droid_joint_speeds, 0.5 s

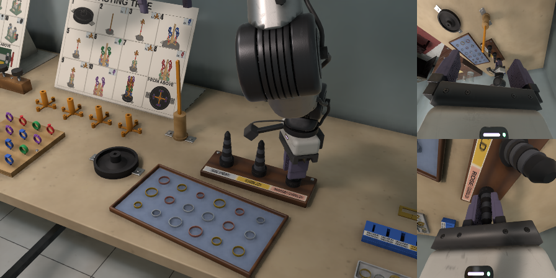R joints -36 16 2 94 16 -59 60, 114 -348 57, 0 0 -100, 87 49 0, 20. L joints 23 20 -62 118 46 -102 117, 279 14 319, -20 -18 -96, 67 -74 0, 94. Torso joints 728. Base. Camera -669 -430 670, 77 27 -57, 34 -94 0

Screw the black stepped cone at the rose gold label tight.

[0.01, 0.00, 0.00, 0.00, 0.01, 0.00, 0.00, 0.62, 0.00, 0.00, 0.00, 0.00, 0.00, 0.00, 0.00, 0.00, 0.000, 0.000, 0.000, 0.000]
